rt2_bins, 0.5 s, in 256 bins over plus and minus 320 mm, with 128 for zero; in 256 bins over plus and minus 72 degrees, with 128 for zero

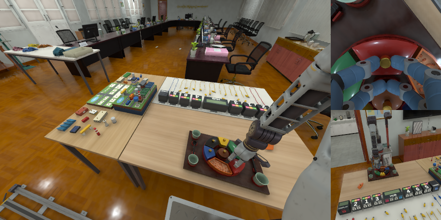R 584 -82 81, 0 0 -100, -72 69 0, 11, tips 18 -14 146, 18 13 146, -18 7 143, -18 -7 144. Base. Head 15 42. Camera 246 212 674, 71 19 -67, 26 -97 0

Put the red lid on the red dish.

0 128 128 127 128 128 128 226 128 125 129 128 133 130 128 130 128 128 126 128 128 128 128 128 128
